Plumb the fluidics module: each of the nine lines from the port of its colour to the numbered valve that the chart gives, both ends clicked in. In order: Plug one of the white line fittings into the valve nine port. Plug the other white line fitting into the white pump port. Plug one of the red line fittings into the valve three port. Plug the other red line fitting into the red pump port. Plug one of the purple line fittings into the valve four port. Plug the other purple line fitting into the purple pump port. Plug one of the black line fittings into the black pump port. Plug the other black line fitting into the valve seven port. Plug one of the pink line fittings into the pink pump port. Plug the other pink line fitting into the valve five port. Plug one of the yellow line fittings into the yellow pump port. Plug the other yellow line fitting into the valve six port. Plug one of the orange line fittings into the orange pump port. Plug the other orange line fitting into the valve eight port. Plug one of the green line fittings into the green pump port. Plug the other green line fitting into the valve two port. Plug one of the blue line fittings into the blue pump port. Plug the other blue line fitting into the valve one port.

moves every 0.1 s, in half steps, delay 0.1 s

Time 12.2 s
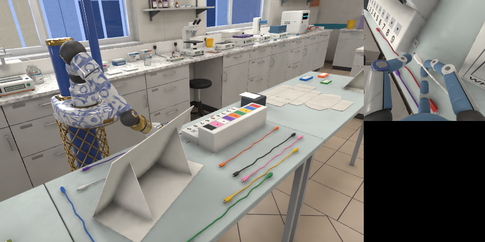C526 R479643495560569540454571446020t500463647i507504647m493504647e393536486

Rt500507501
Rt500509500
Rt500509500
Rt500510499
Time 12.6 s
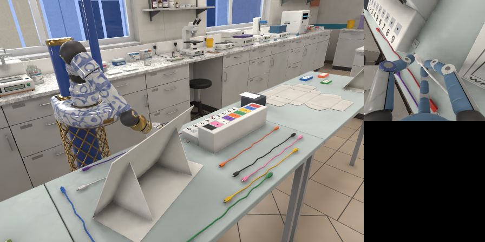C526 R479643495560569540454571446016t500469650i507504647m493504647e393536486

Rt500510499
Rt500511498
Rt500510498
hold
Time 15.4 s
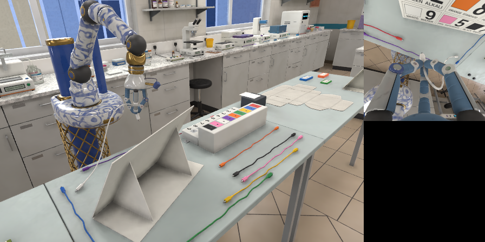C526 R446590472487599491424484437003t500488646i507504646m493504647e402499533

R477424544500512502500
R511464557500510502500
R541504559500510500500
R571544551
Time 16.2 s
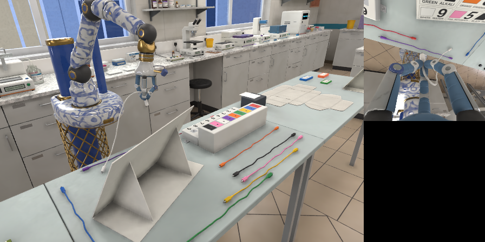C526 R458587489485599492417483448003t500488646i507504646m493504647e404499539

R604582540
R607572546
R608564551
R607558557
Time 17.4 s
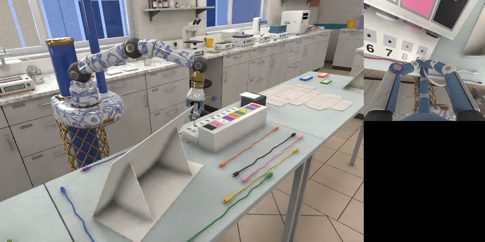C526 R508623513485599492416483448003t500488646i507504646m493504647e441541542

hold
hold
hold
hold
R498500500 B501501500
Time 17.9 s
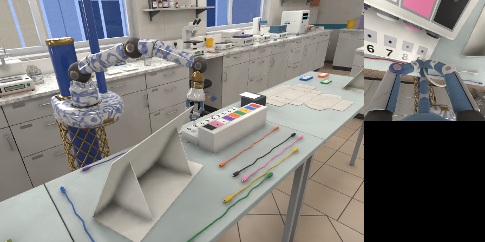C526 R508623513486599492416483448003t500488646i507504646m493504647e441541542

R491500502 B503502500
R487500503 B506504500
R481498504 B508505500
R478500506 B510506500
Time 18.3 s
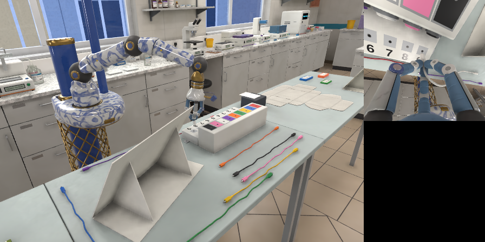C526 R508623513486599492416484448003t500488646i507504646m493504647e442538542

R474498507 B511507500
R472498507 B512508500
R470500508 B513509500
R472500509 B513508500
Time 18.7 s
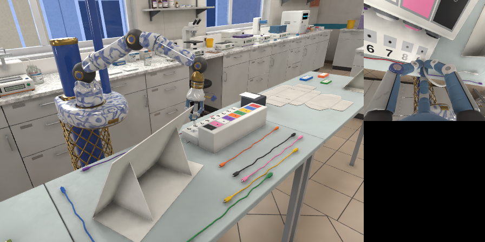C526 R508623513486599492416484448003t500488646i507504646m493504647e444532542

R474498507e484474499 B512508500
R476498505 B510507500
R478498506 B508506500
R487500505 B506504500
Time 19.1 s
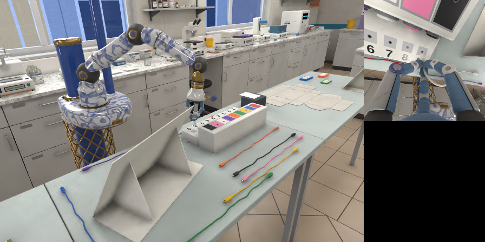C526 R508623513486599492416484448003t500488646i507504646m493504647e446526541

R489500502 B504502500
hold
R498498500
hold
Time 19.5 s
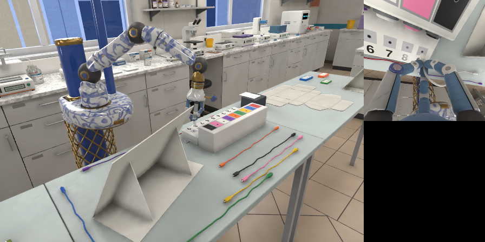C526 R508623513486599492416484448003t500488646i507504646m493504647e447524541

hold
R500502498502500502500
R504510493511502515500
R507520487519502526500
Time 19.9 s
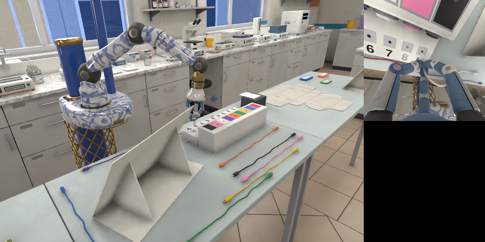C526 R508623513484598493417483447003t500488646i507504646m493504647e448524541

R506524489514502521500
R498520498
R491514504
R491512502
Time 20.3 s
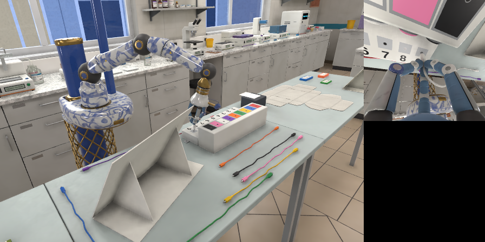C526 R508627512473596501418477447003t500488646i507504646m493504647e453537535

R494512501
R496508501
R498508502497500495500
R500510500491498492500
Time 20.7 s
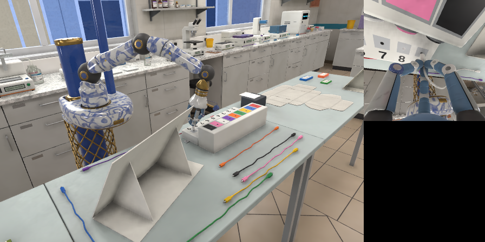C526 R507629512473596501418478447003t500489645i507504646m492504647e453536536

R500510500488498489500
R500512502488498489500t500499502i500499501m501500500
R500510502491498492500t500497503i498498500m502501499
Ri496497500
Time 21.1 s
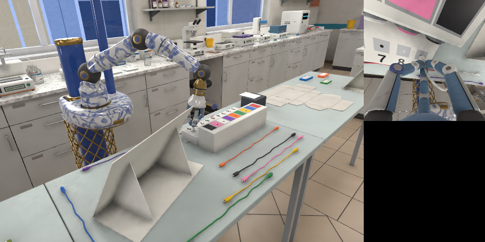C526 R507630512480598493417480448004t500490645i509505647m492504647e451531539

Rt500496504m503500498
R498506498t500496503i495496499m504500498
Rt500496502i494495497m505499497
Rt500508496i494496496m503498498
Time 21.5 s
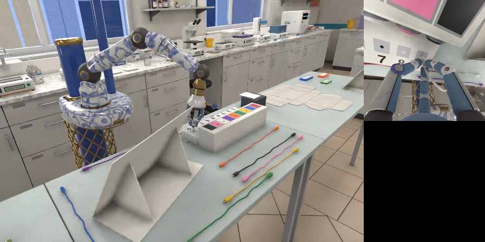C526 R507630512481598492417480447006t500485649i508505648m492505647e451530540

R500504502t500517492i484491490m513492492
R502506502t500524487i476486483m522487485
R502512502t500526485i473483478m525485480
R500518502
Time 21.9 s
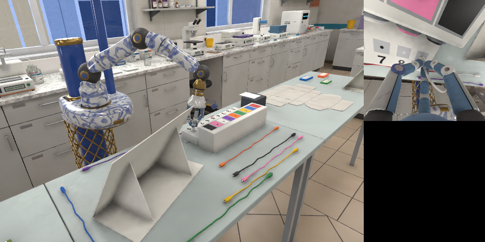C526 R507631512481598492417480447003t500488648i505506647m493505646e451530540

R498522502
R498526500
R498524500
R498518500
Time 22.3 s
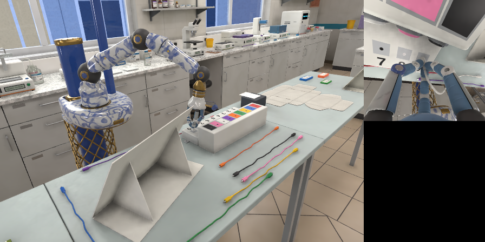C526 R508632512482598492417480447003t500489647i504507646m492505646e452531540

hold
hold
R498506500t500523486i477482480m525485481
R498494500t500522487i478483481m524485482
R498494500
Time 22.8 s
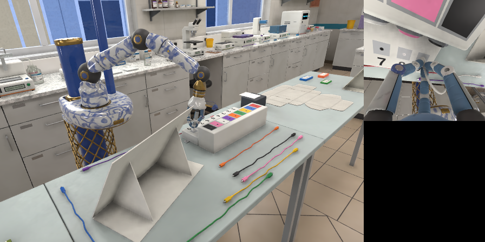C526 R508632512481598492417480447003t500489647i504506646m492505646e452532540

Rt500519490i481485486m521488486
R496496499t500519489i480484484m522488484
Ri480484483
hold
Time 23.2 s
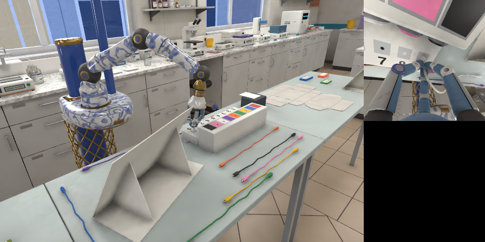C526 R508632512481598492417480447001t500490647i503506647m492504647e451531540

Ri480484483
R498498500
Rt500510494i489490490m513493490
Rt500490499i510502498m493504498
Rt500475500i526511500m478513500
Rt500473500i529513501m475515501
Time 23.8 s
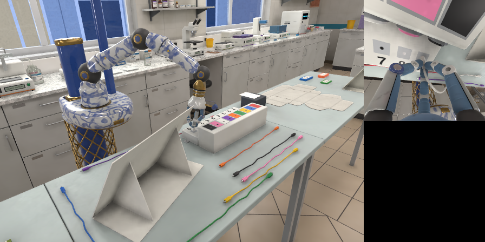C526 R507632512481598492417480447008t500486646i507506645m490505645e451531540

hold
Rt500493500i510505500m491506500
Rm497502500
hold
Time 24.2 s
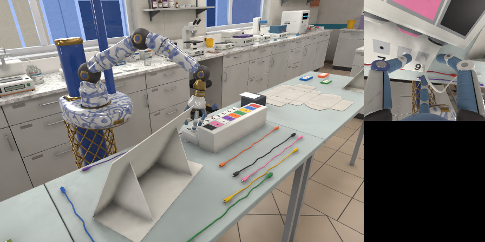C526 R507632512481598492417480447060t500462647i532519646m467519647e451531540

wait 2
R504498503
R507496506
R514492509
R520484512
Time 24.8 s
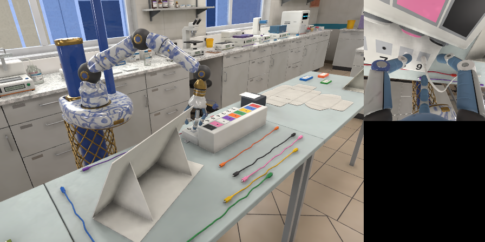C526 R508631513481598492417480447060t500462647i532519646m467519647e452531540

R523464515
R522444515
R514422511
R507406506
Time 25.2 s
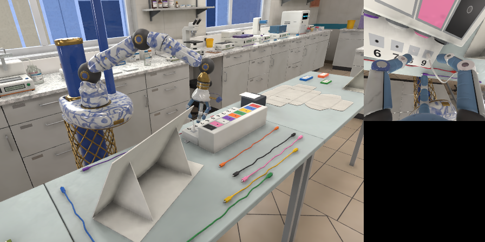C526 R513622516481598492417480447060t500462647i532519646m467519647e452532542

R504396503
R502390500
R500388500
R500388500
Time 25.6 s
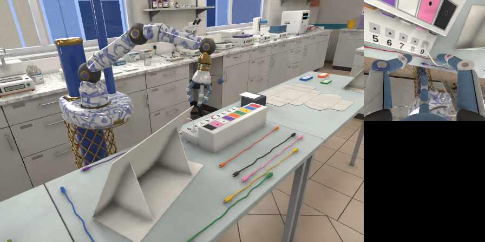C526 R514600516482598492417480448060t500462647i532519646m467519647e448525543

R498398500500500498500
R498414500499500496500
R498436500499500494500
R500458500499500494500
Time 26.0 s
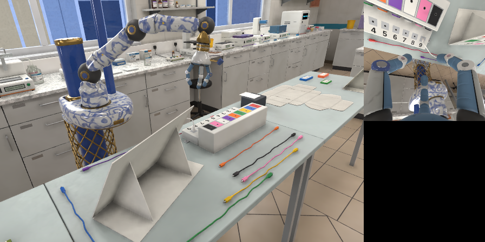C526 R514580516484598491417482448060t500462647i532519646m467519647e446521542

R500480500499500496500
hold
hold
R500500500
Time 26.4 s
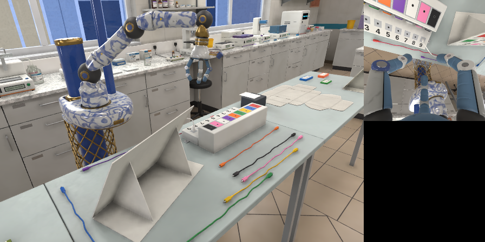C526 R514576517487599491416484448060t500462647i532519646m467519647e444519543

hold
hold
B503506500
B508518500
B514533500
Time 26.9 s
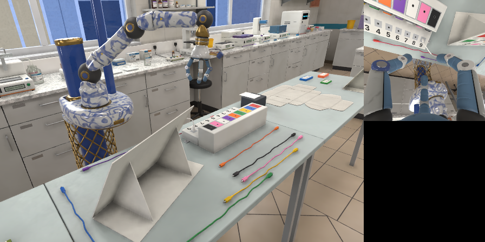C526 R515575517487599491416484448060t500462647i532519646m467519647e445519543

B518544500
B521552500
B523554500
B522553501
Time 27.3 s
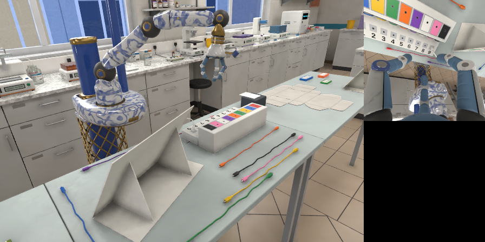C526 R536576524487599491416484448060t500462647i532519646m467519647e462519549

B520548501
B516539500
B511526500
hold
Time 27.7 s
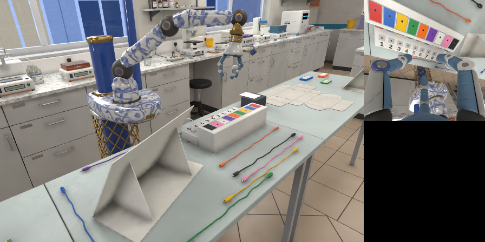C526 R555576530486599491416484448060t500462647i532519646m467519647e483519556

hold
hold
hold
hold
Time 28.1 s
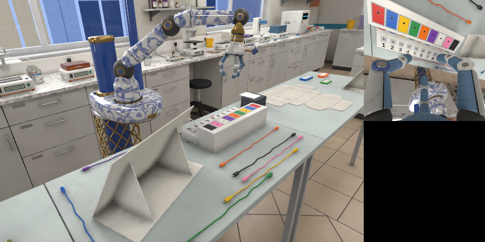C526 R556576531487599491416484448060t500462647i532519646m467519647e486519557

hold
hold
R489504494502492500500
R476510487504480501500
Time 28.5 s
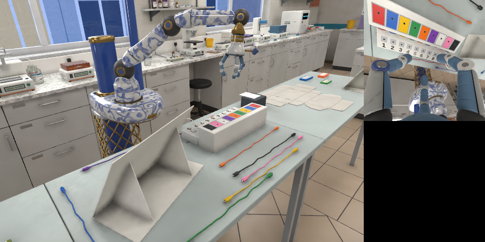C526 R556576531487599491417484447060t500462647i532519646m467519647e486519557

R454514476506464501500
R437520467508448502500
R421526457510434502500
R408532451510426502500
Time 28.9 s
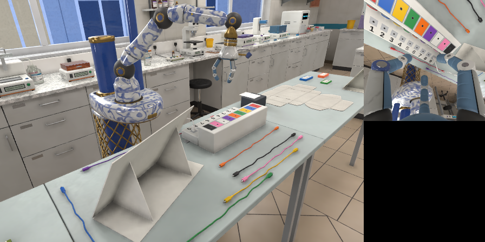C526 R546580525488599492437486424060t500462647i532519646m467519647e477510555

R402534449509422504500
R402534449509420504500
R402536449509418504500
R403534447510420502500
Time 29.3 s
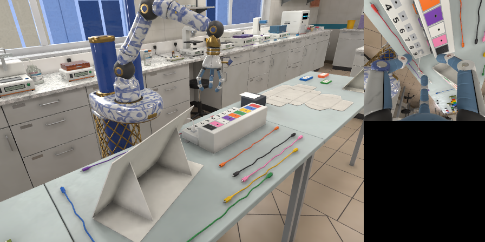C526 R525587515491599493488492401060t500462647i532519646m467519647e462499551

R403534447508420502500
R405534448508420502500
R405534448508420502500
R405534448508420502500
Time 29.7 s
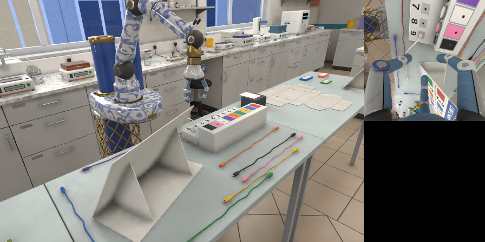C526 R505595504494600495545499411060t500462647i532519646m467519647e450494547

R405534448506420501500
R402536449506418501500
R402538449504418501500
R405538448504420501500
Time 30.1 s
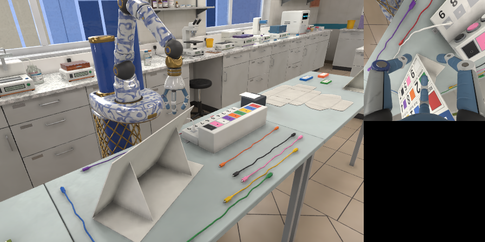C526 R484602494496600498587502451060t500462647i532519646m467519647e441492544

R405538448504420501500
R405540448504418499500
R406544450502418498500
R406546450502420498500
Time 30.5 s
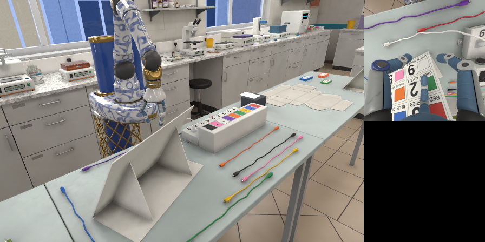C526 R464611483498600500600502507060t500462647i532519646m467519647e435493537

R408550451502422498500
R408554451500426498500
R415564456498438500500
R422574460498454500500
